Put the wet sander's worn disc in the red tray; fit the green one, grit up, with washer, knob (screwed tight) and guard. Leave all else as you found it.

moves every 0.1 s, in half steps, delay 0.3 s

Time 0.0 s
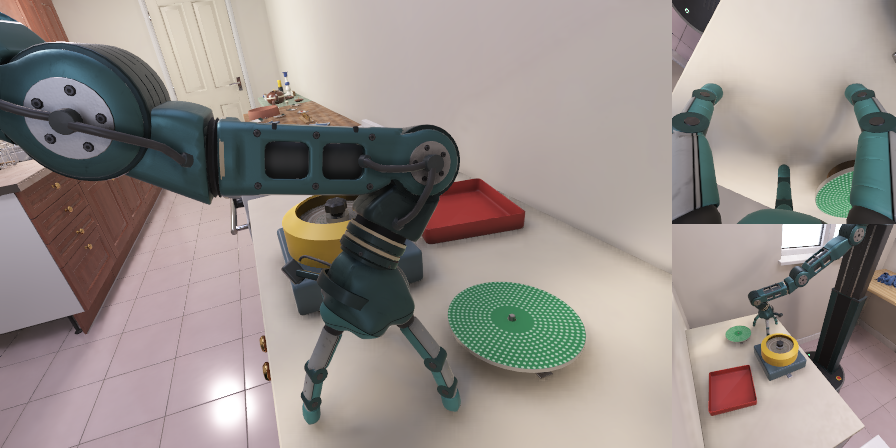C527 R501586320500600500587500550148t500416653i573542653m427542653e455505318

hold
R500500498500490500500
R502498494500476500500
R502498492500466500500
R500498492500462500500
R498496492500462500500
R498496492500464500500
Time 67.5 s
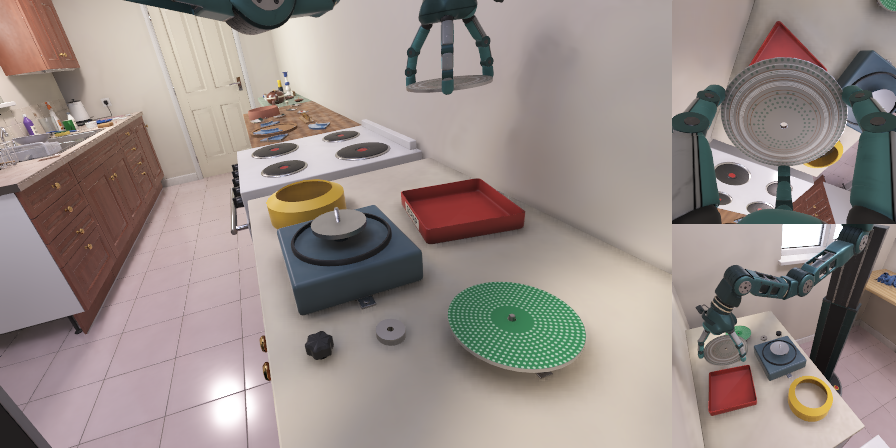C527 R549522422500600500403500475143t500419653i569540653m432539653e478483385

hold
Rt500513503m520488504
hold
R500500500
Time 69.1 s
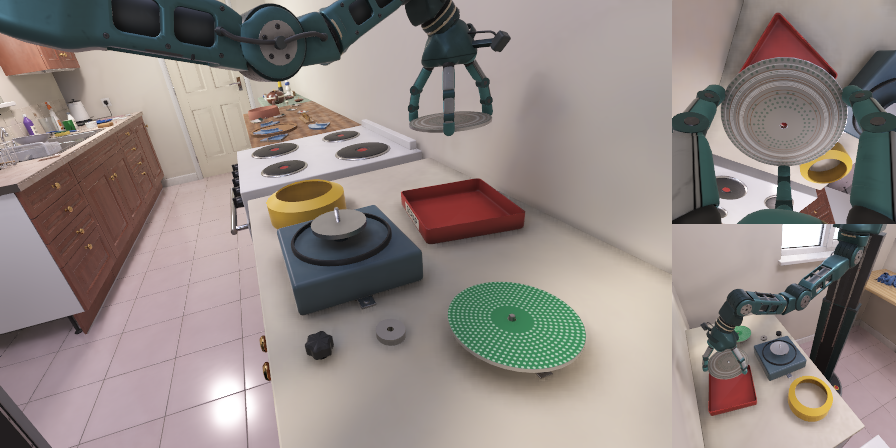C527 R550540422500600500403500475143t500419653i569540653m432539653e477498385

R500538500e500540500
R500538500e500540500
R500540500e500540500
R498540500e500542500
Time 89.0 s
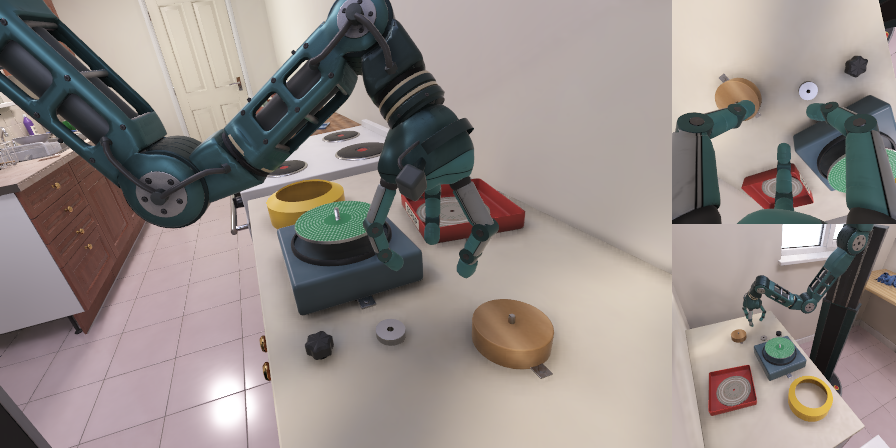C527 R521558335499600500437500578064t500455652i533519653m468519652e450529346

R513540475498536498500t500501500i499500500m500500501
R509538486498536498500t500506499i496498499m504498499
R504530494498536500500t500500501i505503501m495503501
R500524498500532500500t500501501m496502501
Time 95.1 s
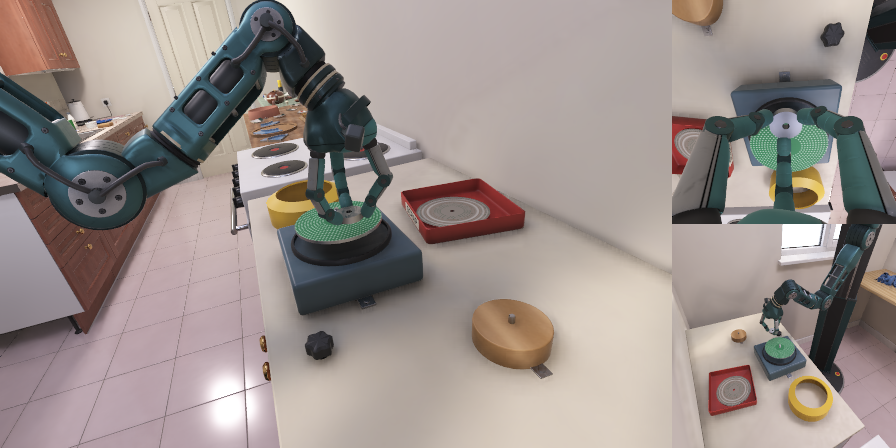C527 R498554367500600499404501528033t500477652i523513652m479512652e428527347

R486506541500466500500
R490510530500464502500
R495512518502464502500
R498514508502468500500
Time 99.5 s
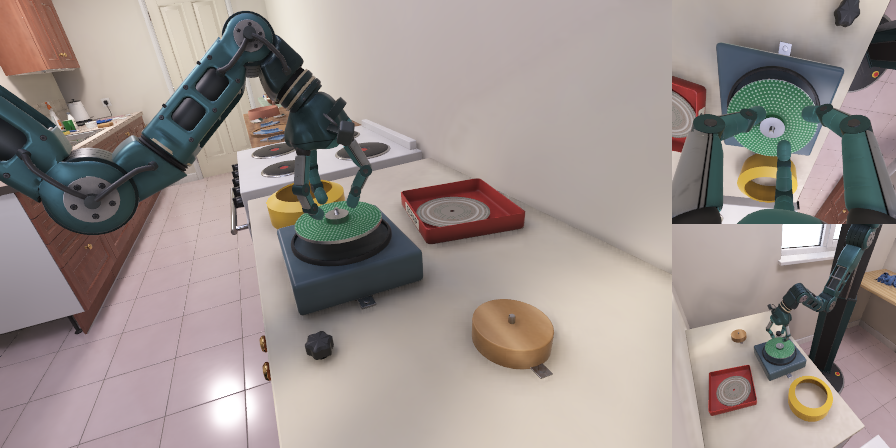C527 R491555375500600500401500511049t500467652i528516652m471516653e424529348

R488508429498536500500
R488512431500536500500
R488516431500534502500
R487524433498534502500
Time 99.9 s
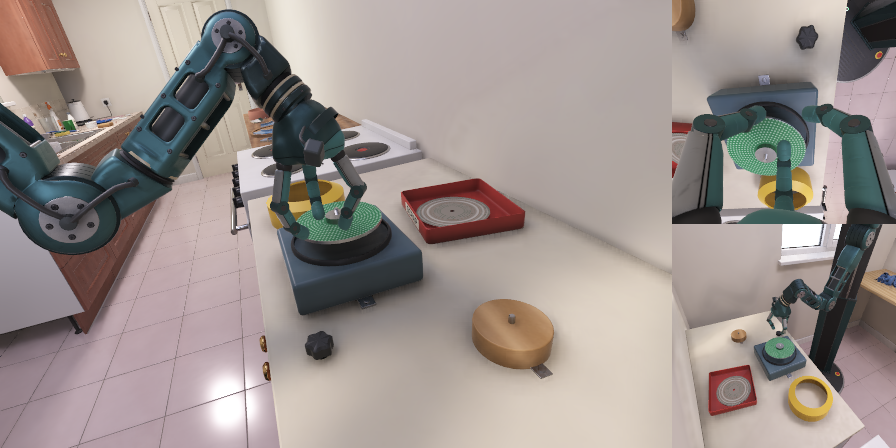C527 R488555360501600500407501536049t500467652i528516652m471517653e420532342

R489530439498536500500
R489538447500536500500
R492544456500536500500
R494546468498534500500
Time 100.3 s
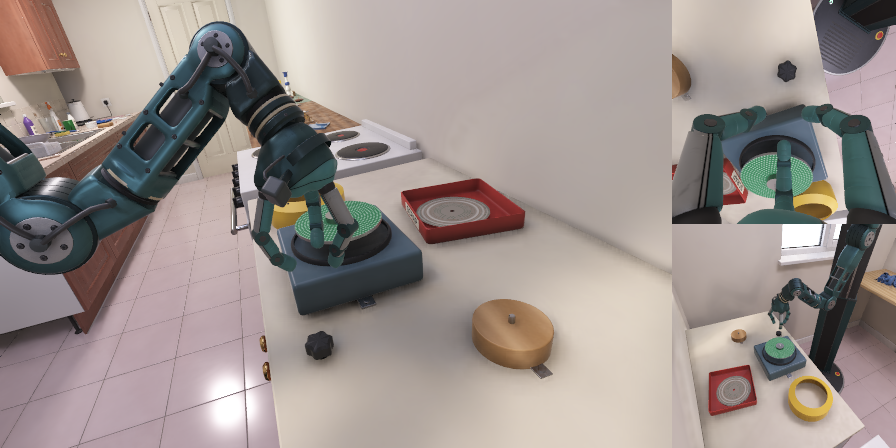C527 R485560345500600500420500560049t500467652i528516652m471517653e417534337

R495544478498534500500
R497540488500536500500
R498536494500536500500
R500526496498534500500
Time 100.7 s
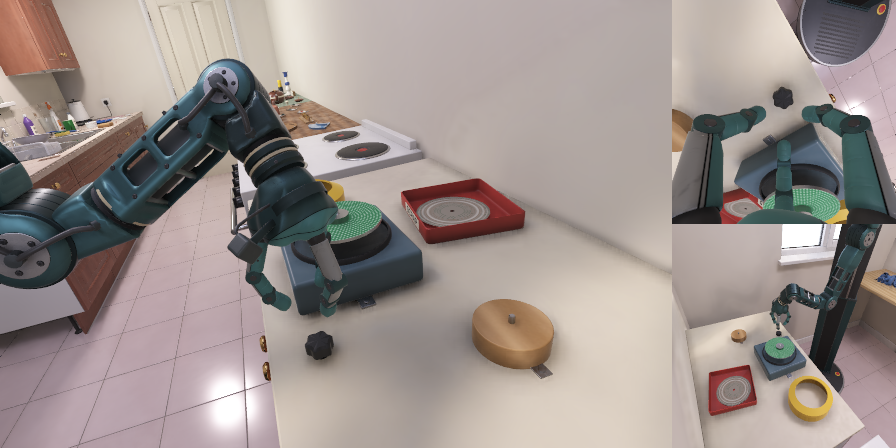C527 R483569336500600500439500579049t500467652i528516652m471517653e414536334

R500520498500532500500
R500510500500520500500
hold
hold
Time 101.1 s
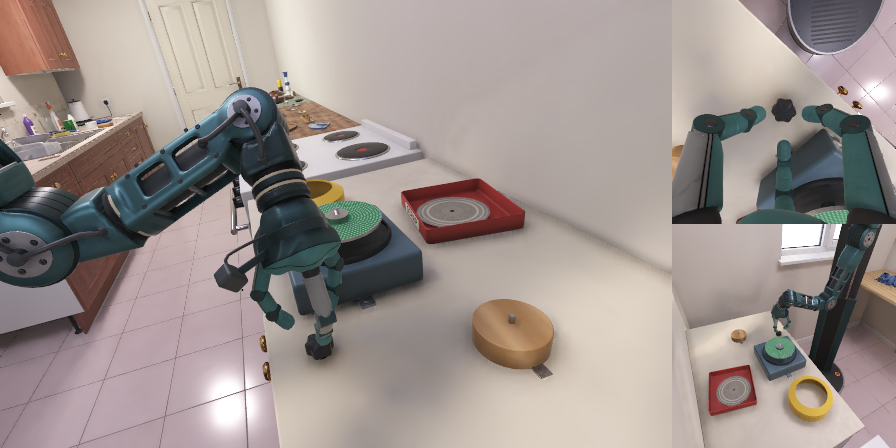C527 R483576335500600499462501592049t500467652i528516652m471517653e414535334

R500500500500500500500
hold
R500504500
R500520502
R500536502t500502500i498499500m503498500
R498540500t500504500i496498500m505497500
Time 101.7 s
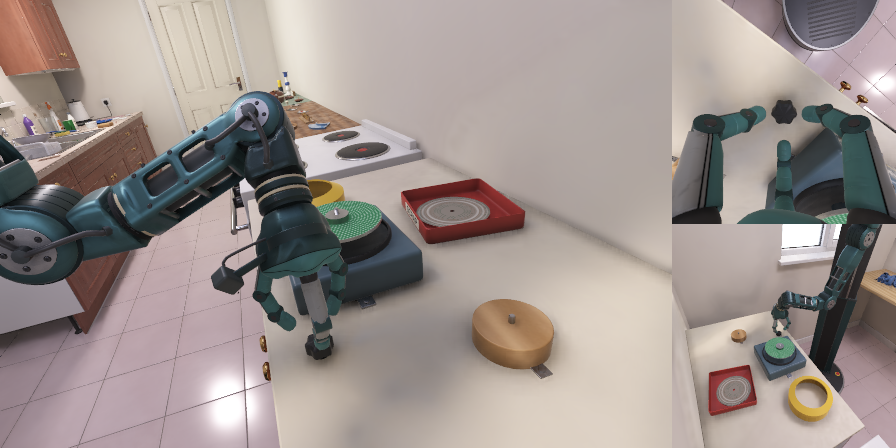C527 R483577335500600499467501595049t500467652i528516652m471517653e416535334

R498532500t500504500
R500518500t500504500i496498500m505497500
Rt500504500i496498500m505497500
Rt500504500i496498500m505497500
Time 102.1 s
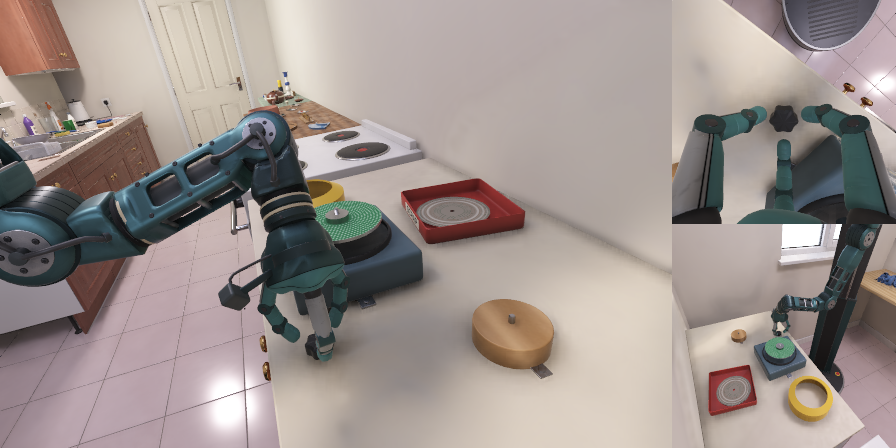C527 R483583335500600499467500594046t500469652i527516652m473515653e414535334

Rt500504500i496498500m505497500
Rt500502500i496498500m501500500
Rt500502499i497498499m504498498
Rt500506497i492495496m509495495
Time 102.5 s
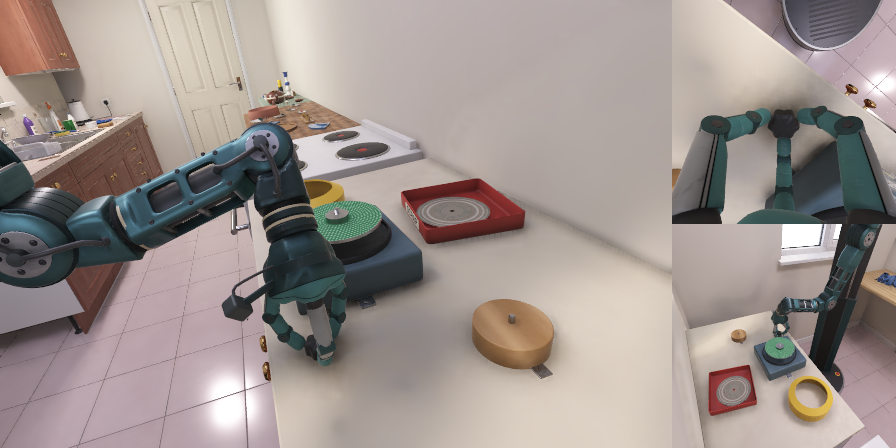C527 R483586335500600500467500594035t500474652i523513652m479512653e414536334

Rt500510496i488493494m513492493
R500498500t500508498i491495496m510494496
R500486500500494500500
R500472500500486500500t500507497
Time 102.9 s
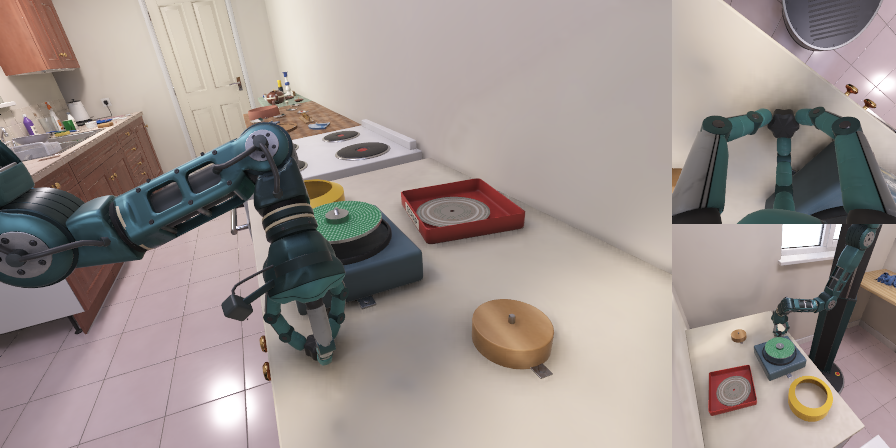C527 R483586335500600499467500594032t500475652i521512652m481511652e414536334

R500460502500478500500
R500450504500470500500
R501442512500464500500
R503436520500464500500
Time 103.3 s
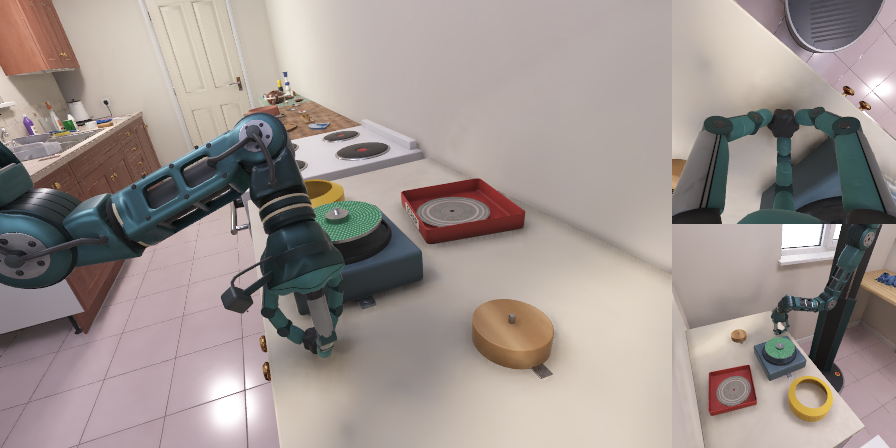C527 R483582335500600500461500592031t500475652i521512652m481511652e414536334

R507436528500466500500
R508440536500466502500
R510446545500464502500
R509452553500464500500
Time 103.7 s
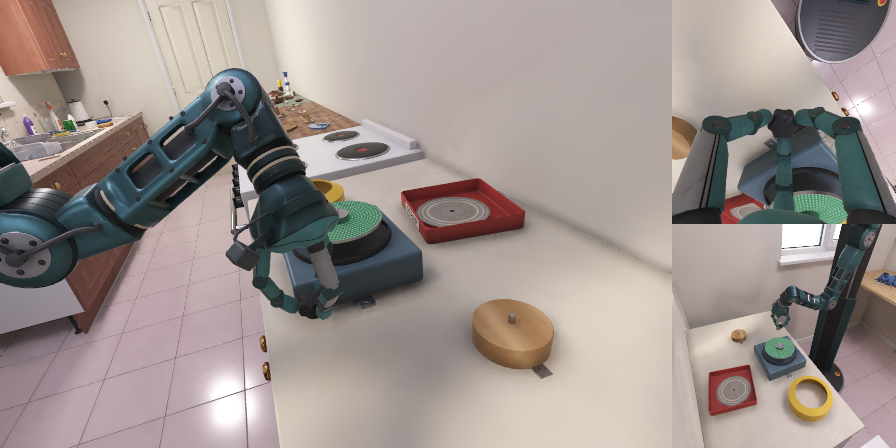C527 R483569338500600499439501579031t500475652i521512652m481511652e413536334

R511460561502466500500
R511468565502466500500
R511476567500464500500
R512480569500464500500
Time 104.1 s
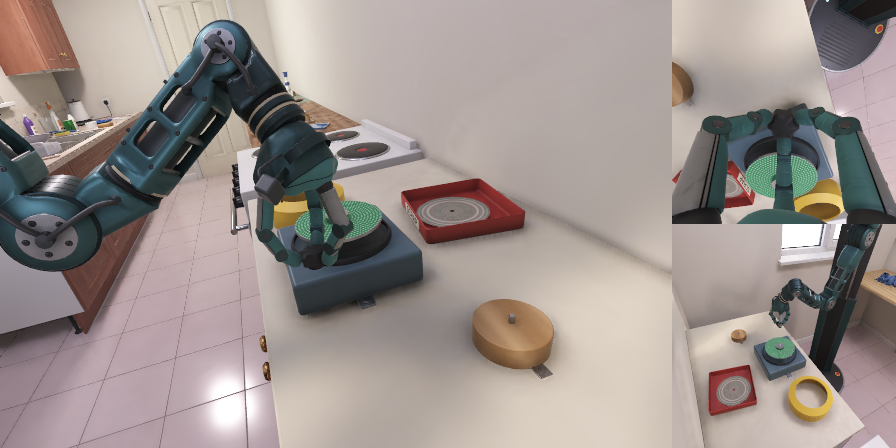C527 R486557348500600499420501560031t500475652i521512652m481511652e418534338

R514486571500466500500
R514490571502466500500
R511494567502466500500
R509496561502464500500
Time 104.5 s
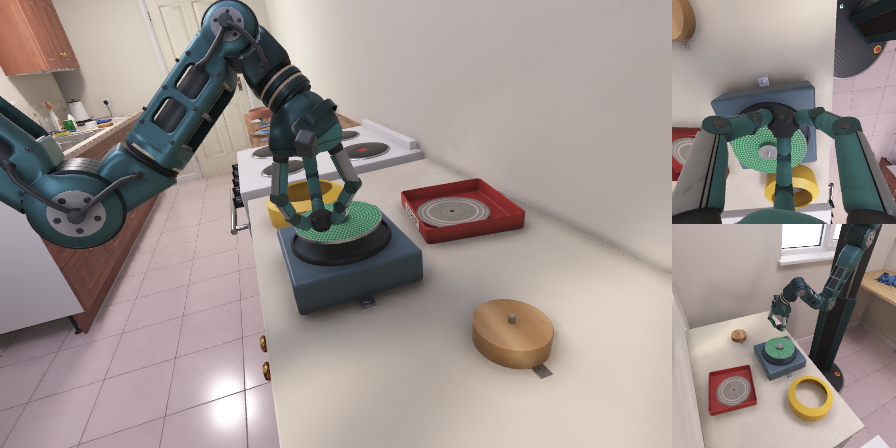C527 R488552363500600499407500536031t500475652i521512652m481511652e422531344

R509498553502464498500i492494496m508494496
R508502546500466498500
R508506536500466500500i492494496m508494496
R505510528502464500500i492494496m508494496
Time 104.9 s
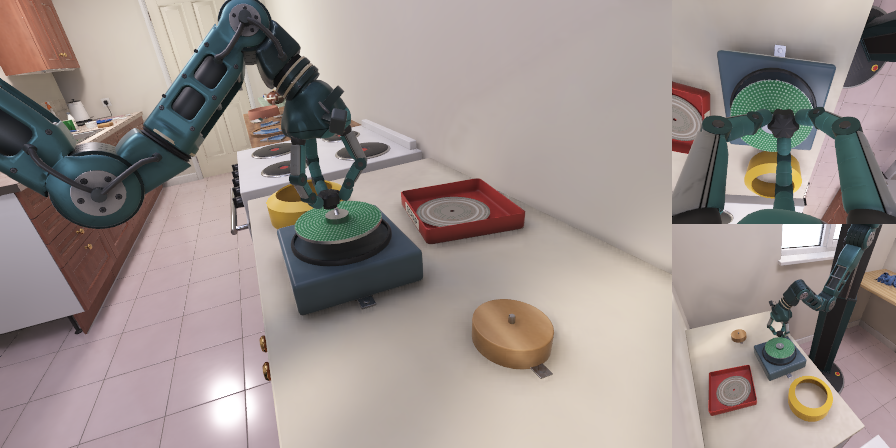C527 R491551377500600499401500511031t500475652i521512652m481511652e425528349

R503514516502464500500i492494497m508494496
R502514506500468500500i492494497m508494496
R500508500500480500500i492494496m508494496
R500502500502494500500i492494496m508494496
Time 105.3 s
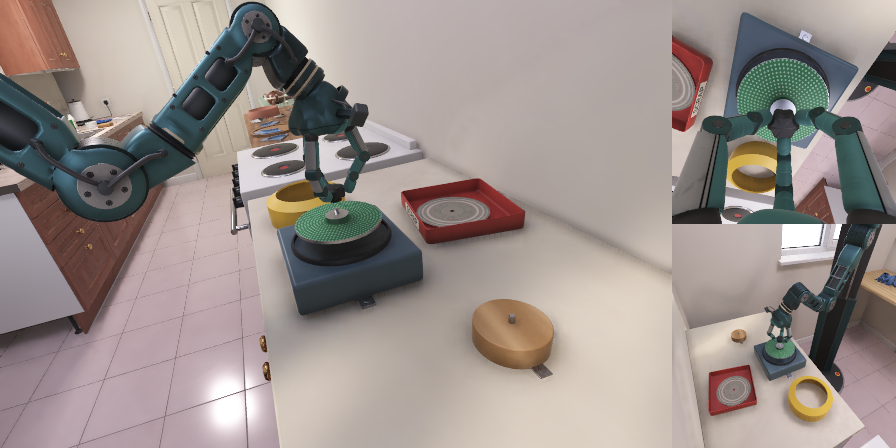C527 R492553385500600500401500484031t500475652i521512652m481511652e426527351

Ri492494496m508494496
Ri492494496m508493496
Ri492494496m508493496
R498502498i492493496m508493496
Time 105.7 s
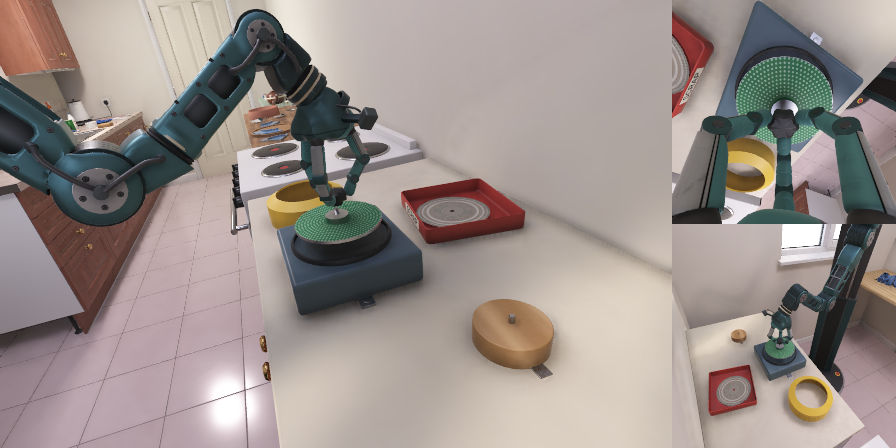C527 R492554385500600500404500472031t500475652i521512652m481511652e426527350

R496506498i492493496m508493496
R496508500i493493496m508493496
R498508500i493493496m508493496
R498510500i493493496m508493496
R500510500i493493497m508493496
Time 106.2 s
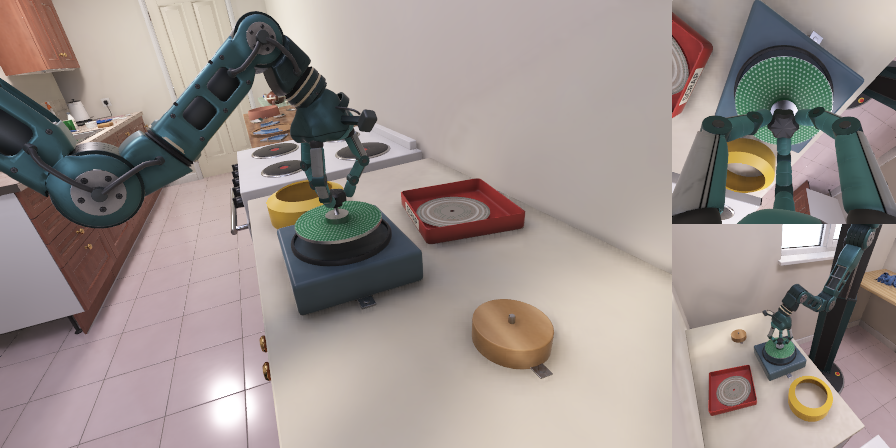C527 R492555385500600500404500472031t500475652i521512652m481511652e425528349

R500510500i493493497m508493496
R500508500i493493497m508493496
Ri492493496m508493496
R500502500i492493496m508493496
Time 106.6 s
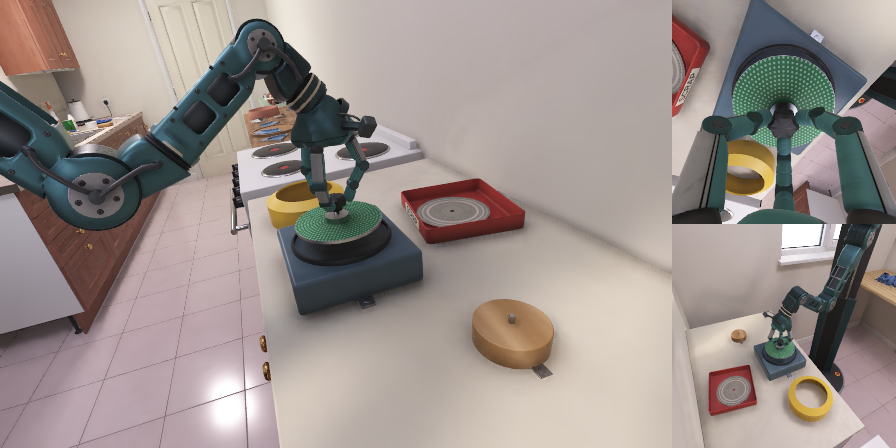C527 R492557385500600500404500472031t500475652i521512652m481511652e424528349

R500500498i493493496m508493496
Ri493493496m508493496
Ri493493497m508493496
Ri493493497m508493496
R500500498500508500500t500510497i489491495m511491494
R500500498500524500500t500511496i488490494m512490493
R500500500498550500500t500512495i488490493m513489492
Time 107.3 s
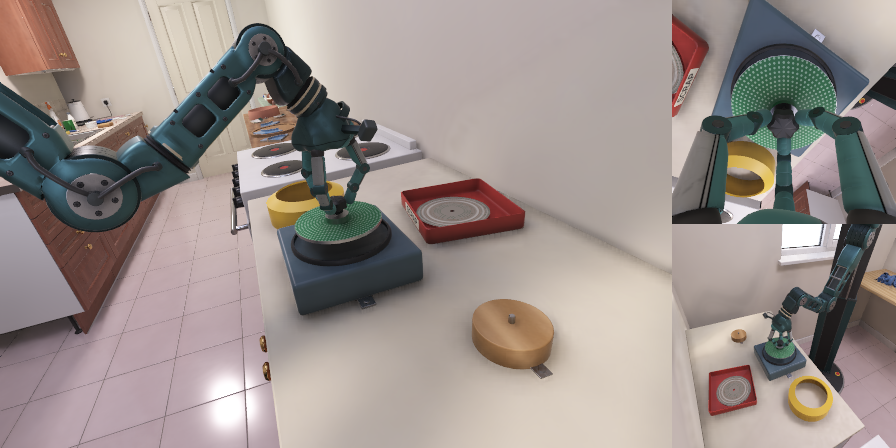C527 R492558385500600500404500472031t500475652i521512652m481511652e424529349

R500500500498582500500t500514494i486489492m515488491
R498500498500602500500i485488492m516488491
R498500498500608500500t500515494i484488491m517487490
R498500498498608500500t500516493i483487490m518487489
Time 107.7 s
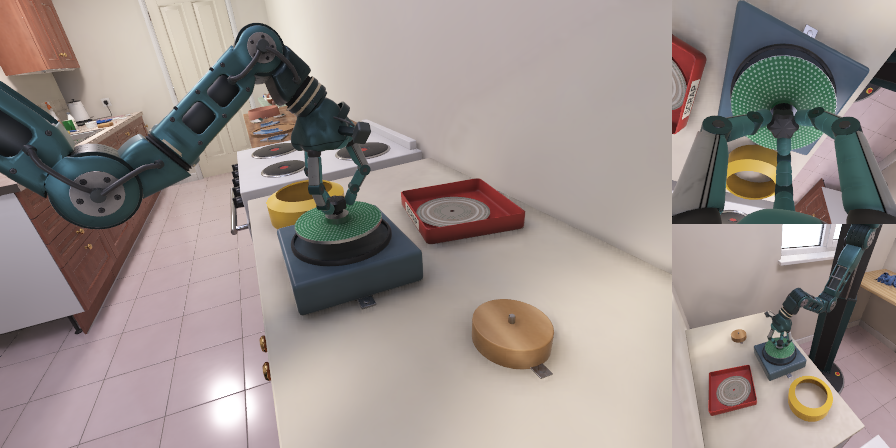C527 R492558385500600500400500491030t500475652i520512652m481511652e424528351

R498500498498608502500i484487490m518486489
R498500496500584502500t500508497i491493496m509493496
R498500496500540500500t500499500i500500501m500500501
R498498496500502500500i501500500m499500500
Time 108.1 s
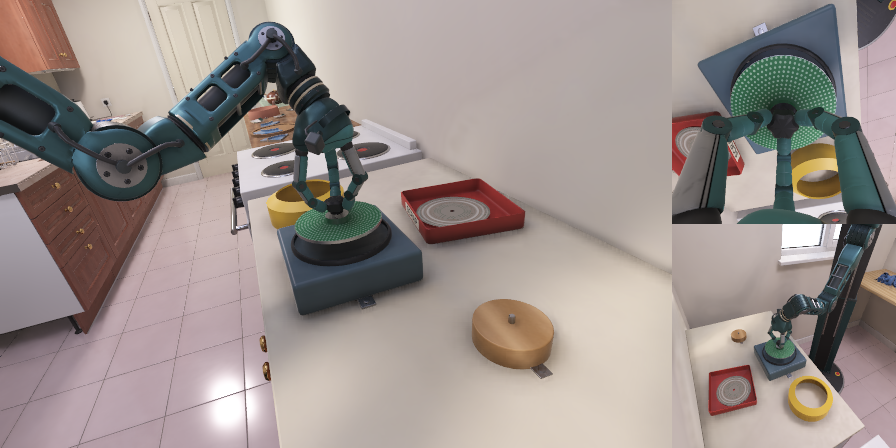C527 R492558385500600500423500564030t500475652i520512651m481511652e429522358

R500498498500478502500t500498500i501501500m499501500
R502500498500448502500t500498500i501501499m499500499
R500500500500414502500t500497500i502501500m499501499
R498500500500396500500t500499500
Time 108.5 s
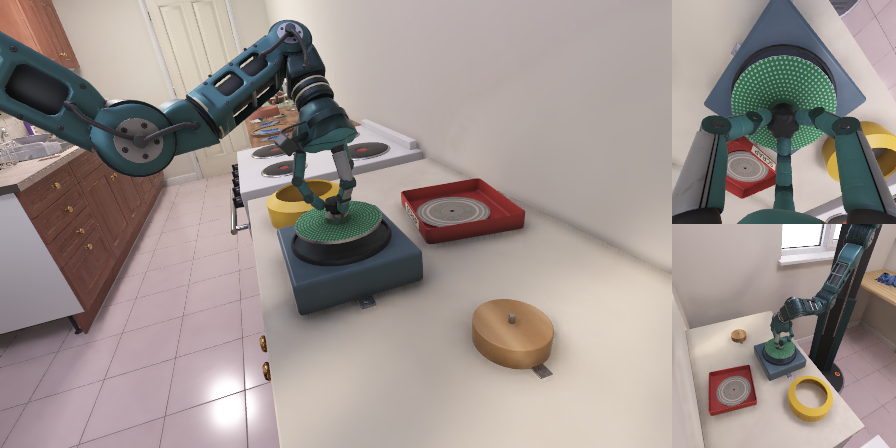C527 R492558385501600500451501587033t500474652i521512652m479512653e433518361

R500500500500390498500
R500500498502388500500t500504500i497498500
R500498498502388500500
R502498500500414498500t500504500
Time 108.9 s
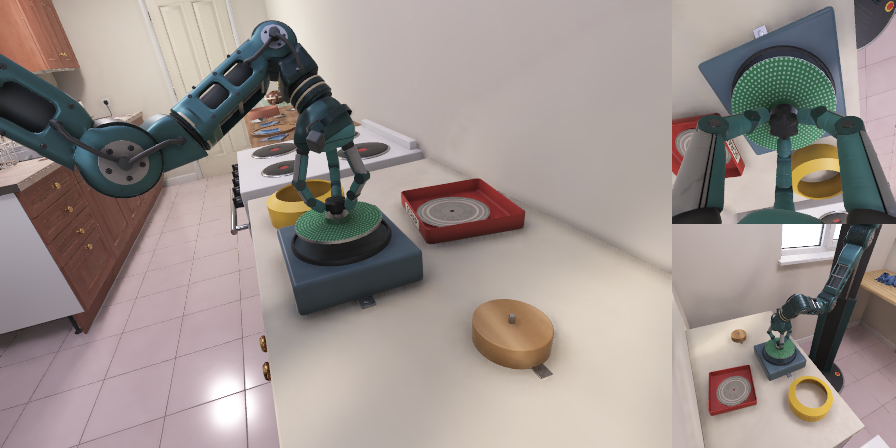C527 R492558385499600499412500548038t500471652i523513652m478513652e428523357

R502500500500458498500t500499500i496498500
R500502500500498500500t500502499i496498498m504498498
R500502500500524500500t500507497i490494495m511494496
R500502502500552500500t500509497i488493494m512493495
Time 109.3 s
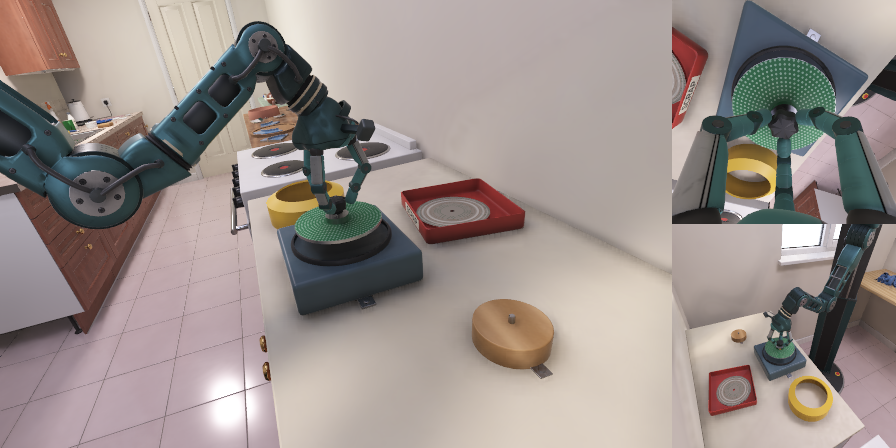C527 R492558385501600499404500474034t500475652i521512652m477513652e424528349

R500500502500584502500t500506498i491495496m509495497
R500500502500604500500t500507497i489494495m511494495
R500500502500612500500t500509497i487493494m513493494
R500500502500612500500t500510496i485492493m515492493
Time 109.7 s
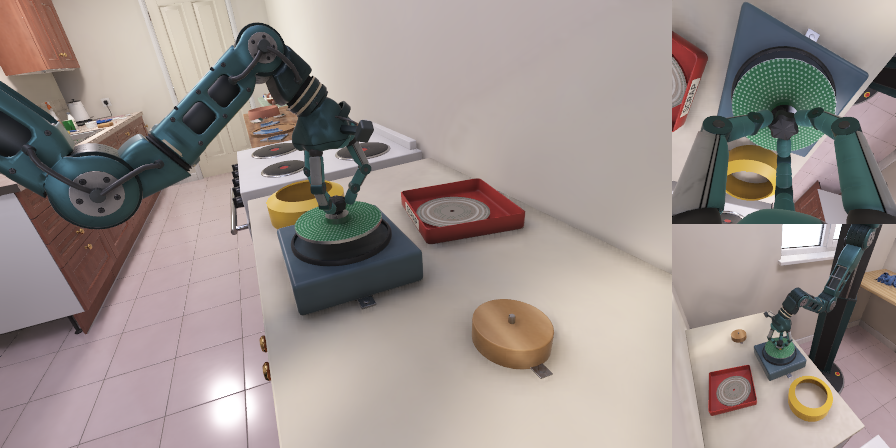C527 R492558385501600499402500482031t500476651i520511651m479512651e424528350

R500500502498612500500t500512495i483490491m517491492
R502500502498588500500t500506498i491495497m508495497
R502500500498544500500t500499500i501500500m499500500
R502498500500502500500
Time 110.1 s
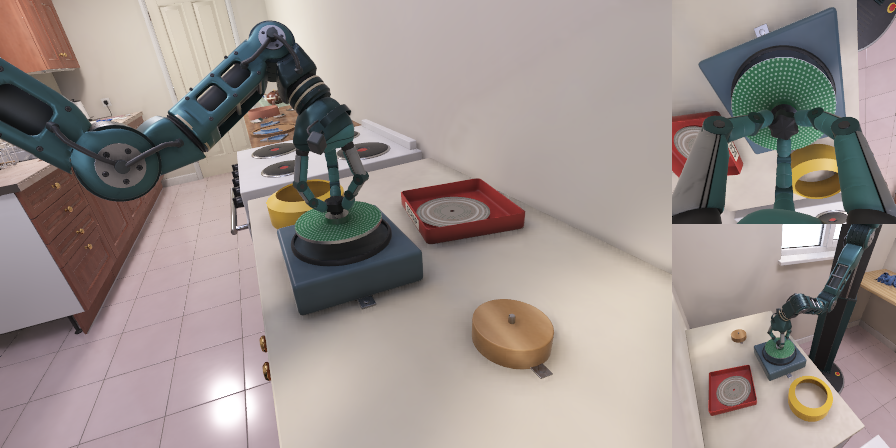C527 R492558385500600500422500563030t500477651i519511651m479512651e429522358

R502500500500478500500t500498500i501501500m498501500
R500500500500450502500t500498500i501501500m498501500
R498500500500418502500t500498500
R500500500500396500500i501500499
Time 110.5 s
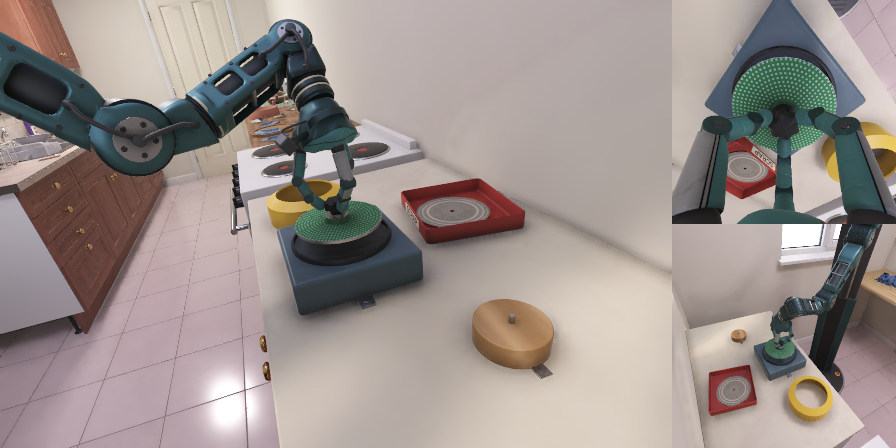C527 R492558385500600500450501587033t500475651i521512652m478513652e433518361

R500500498500390500500
R500500498500390500500t500502501i497498501m503498501
R500500498502388500500i502501501
R500500498502414498500t500503501
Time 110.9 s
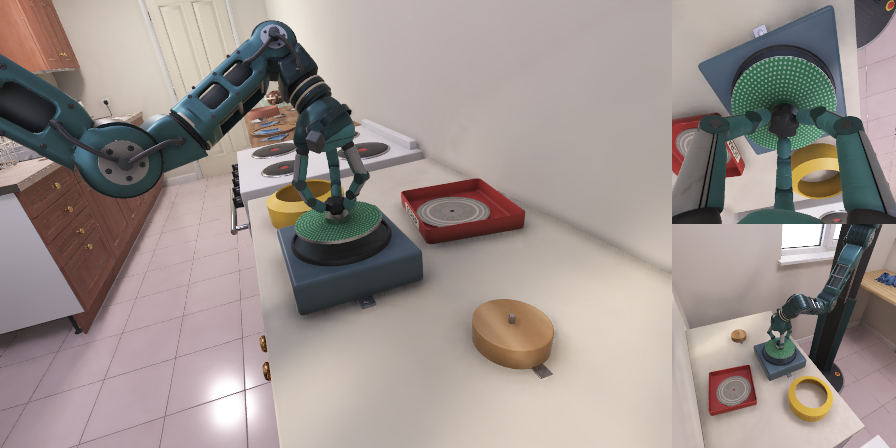C527 R492558385499600499412500548037t500473651i522513652m477514652e428523357

R500500500502458498500t500499500m505497500
R500502500500496500500t500505498i491495497m508495496
R500502500500522500500t500510496i484491494m514492493
R500500498500552500500
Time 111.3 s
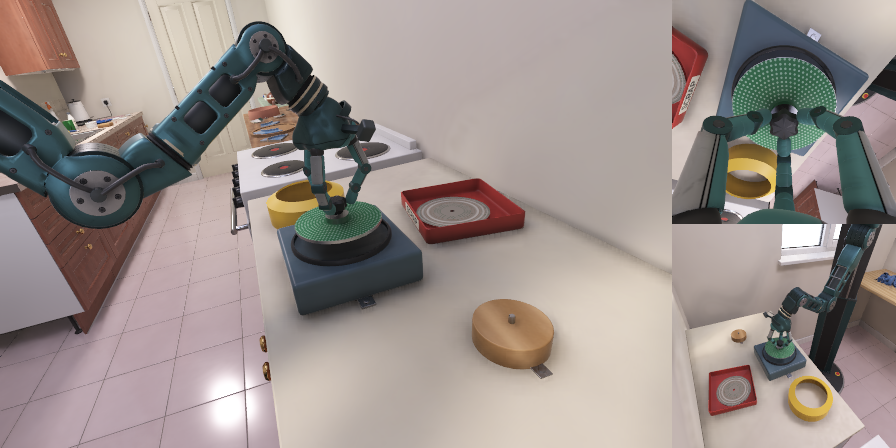C527 R492558385500600500403500474035t500475653i523513653m478513653e424528349

R500500498500586502500t500510496i486492494m514492493
R500500500498606502500
R500500500498610500500i486492493m515491492
R500500500500610500500t500512495i484491492m517490491
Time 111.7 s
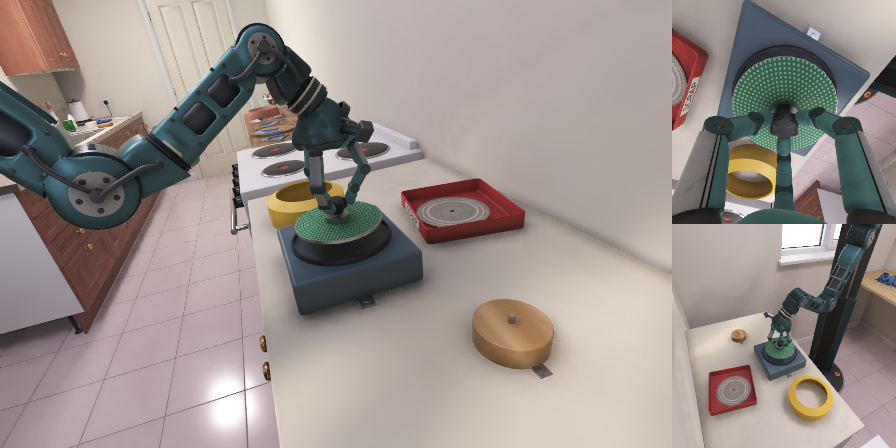C527 R492558385500600500401500488031t500476652i521512652m480512652e424528350

R500500500500612500500t500514494i482489491m519489490
R500498500498586500500t500507497i490495496m510494496
R500498500498540500500t500499500i500500501m500500501
R500498500500502500500i501500500m499501500
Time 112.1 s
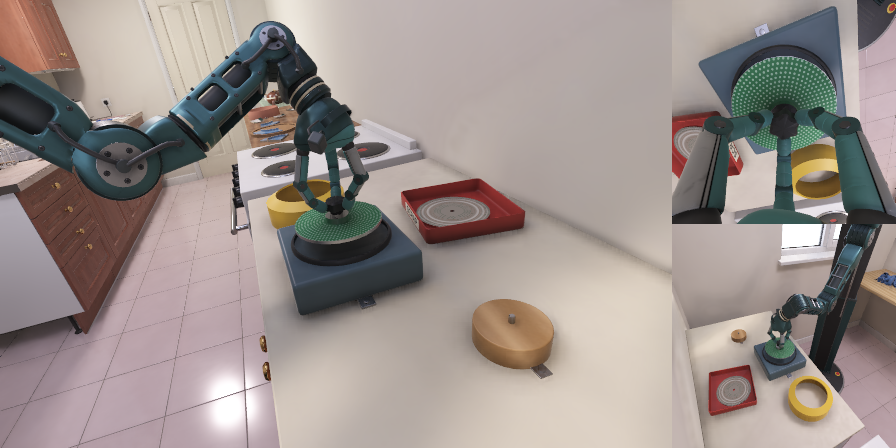C527 R492558385500600500422500563030t500477652i521512652m480511652e429522358

R498500500500478500500t500498500i501501500m499501500
R498500500500450500500t500498500i501501499m498501499
R500500500500416500500t500497500i502501500
R500500500500396500500i502501500m498501500
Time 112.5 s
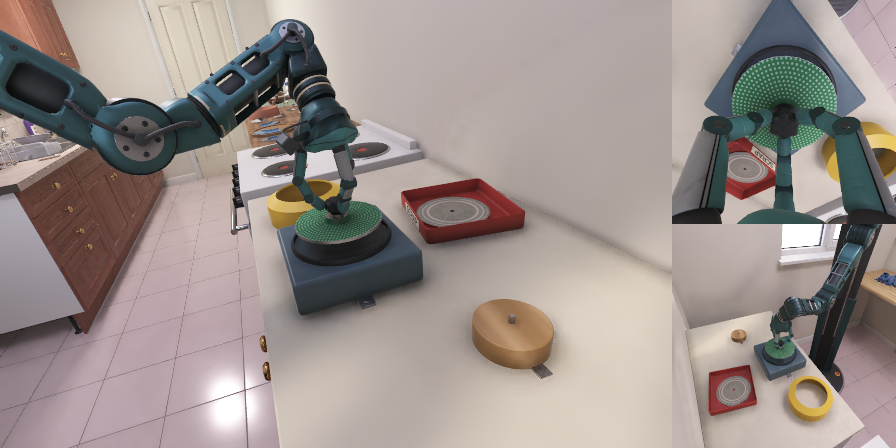C527 R492558385500600500451500587033t500475652i522513653m479512653e433517362

R500500500502390500500i502501500m497502500
R500500498502388500500t500503500i496498500m504498500
R500500498500390498500i496498500m504498500
R500500498500414498500
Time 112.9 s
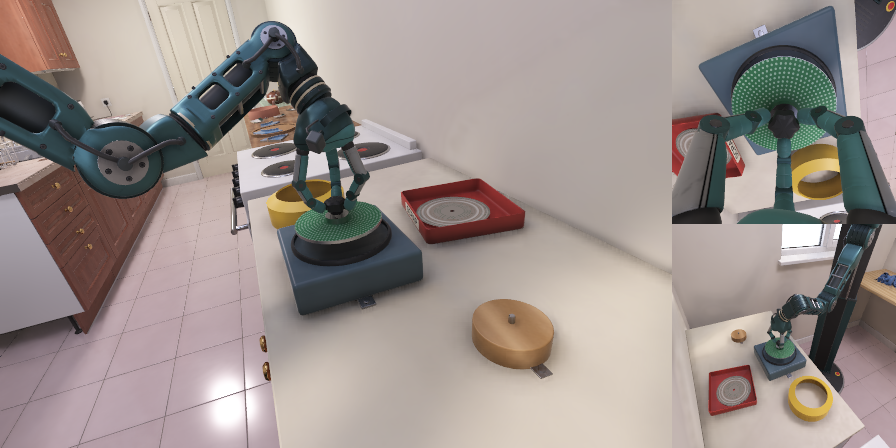C527 R492558385500600499412500548037t500472652i523513652m477513652e428523357

R500500498500456500500t500504501i501500500m500500501
R500500500500496500500t500499500i499499499m502499499
R500502500500524500500t500505498i491495496m510494496
R500502500500552500500t500511495i483490492m517490491
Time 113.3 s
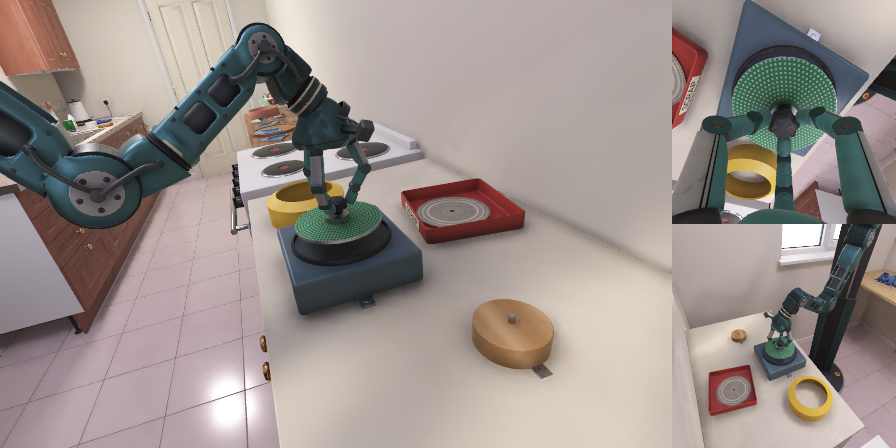C527 R492558385501600499403500474033t500475652i522512653m479512653e424528349

R500500500500584500500t500510496i485492494m515491493
R500500500500606500500t500510496
R502500500500612500500t500511495i486492493m516491492
R502500500500612500500t500513495i484491492m518489491
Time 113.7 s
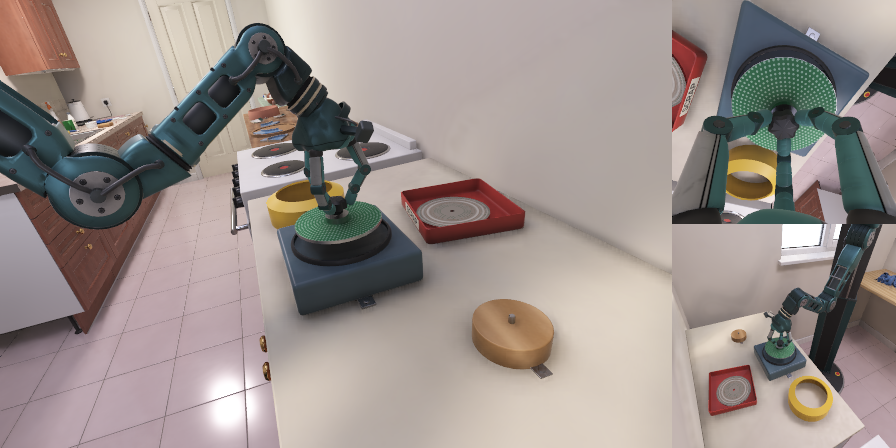C527 R492558385500600500401500488030t500476652i520512652m480512652e424528350

R500500500498610500500t500514494i481489490m520488489
R502498500498586500500t500507497i490495496m511494495
R502498500500542500500t500499500i500500501m500500501
R500498500500502500500i501501500m499501500
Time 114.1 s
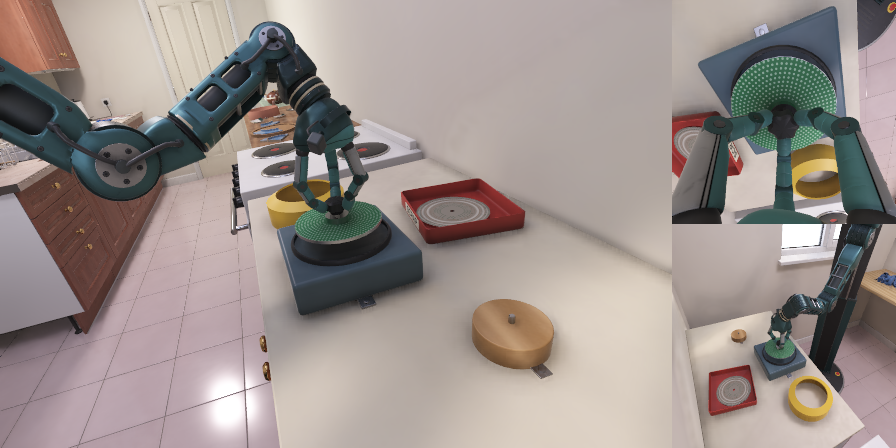C527 R492558385500600500423500563030t500476651i520511652m480512652e429522358

R500500498500476500500t500498500i501501500m498501500
R500500500500448500500t500498500i501501499m498501499
R500500500500416500500t500497500i502501500m498501500
R500500500500396500500t500498500m498501500
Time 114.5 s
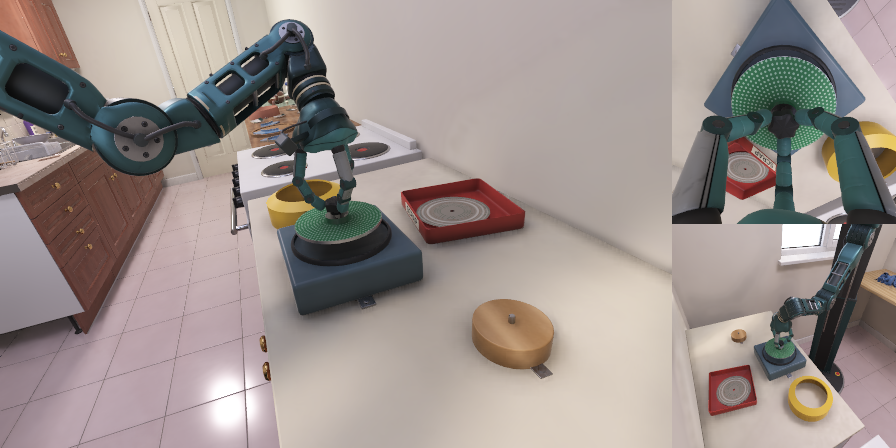C527 R492558385500600499451500587033t500475652i521512653m479512653e433517362

R500500500502390500500i502501500m498501500
R500500498502390500500t500504500i496498500m504498500
R500500498500390500500t500503501i496498500
R500500498500414498500t500503501
